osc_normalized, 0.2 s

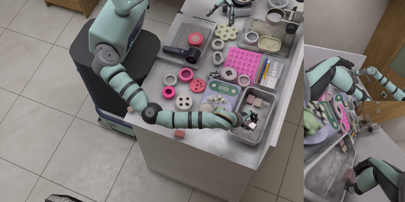R 769 -201 108, 51 -4 -86, 26 96 10, 27, tips 14 19 105, 18 58 105, 3 59 105. L 514 71 396, -12 -92 -37, -99 12 2, 81, tips 13 10 103, 18 -89 104, 3 -89 105. Camera 769 -886 1547, -27 39 -88, 91 41 -10

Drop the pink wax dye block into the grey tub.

[0.010, 0.003, -0.100, 0.000, 0.000, 0.000, 0.69, 0.000, 0.000, 0.000, 0.000, 0.000, 0.000, 0.000, 0.000, 0.000, 0.000, 0.000, 0.000, 0.000, 0.000, 0.000, -1.00, 0.000, 0.000, 0.000, 0.000, 0.000, 0.000, 0.000, 0.000, 0.000]
